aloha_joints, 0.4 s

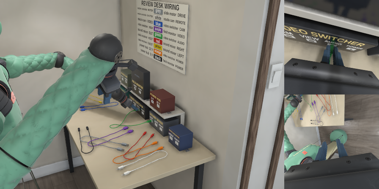R joints 120 100 -83 117 -49 105 -155, 436 -566 546, 8 52 -85, 16 -85 -50, 30. L joints 80 46 -105 99 -149 53 81, 908 239 53, 70 1 -71, 1 -100 -1, 11. Torso joints 711. Base. Camera 199 -1352 890, 40 83 -39, 90 -44 -1
[1.400, 0.797, -1.826, 1.726, -2.595, 0.922, 1.414, 0.10, 2.087, 1.742, -1.444, 2.038, -0.848, 1.838, -2.701, 0.27, 0.711, 0.000, 0.000, 0.000]

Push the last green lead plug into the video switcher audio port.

[1.391, 0.803, -1.819, 1.733, -2.623, 0.922, 1.429, 0.23, 2.088, 1.745, -1.442, 2.040, -0.847, 1.839, -2.701, 0.27, 0.711, 0.000, 0.000, -0.001]
